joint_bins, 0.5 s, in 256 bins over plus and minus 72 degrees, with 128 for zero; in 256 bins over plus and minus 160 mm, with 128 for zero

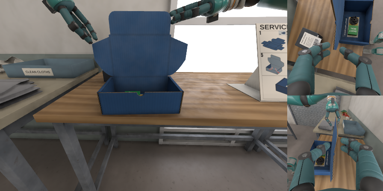R joints 80 53 -29 66 131 -75 14, 624 -114 272, 3 96 -28, 99 1 17, 26, tips 0 -22 145, 12 22 146, -12 22 146. L joints 87 59 -36 80 -85 86 -138, 617 176 211, 17 -50 -85, -99 -10 -14, 23, tips 0 20 144, 12 -20 146, -12 -20 146. Torso joints 416. Base. Head -1 26. Camera 192 -2 198, 90 -1 -44, -2 -100 0

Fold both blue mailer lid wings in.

128 124 126 131 125 133 131 24 128 131 130 128 125 129 128 125 129 126 125 126 129 125 124 129 18 128 128 131 128 129 130 128 130 130 128 128 128 128 128 128
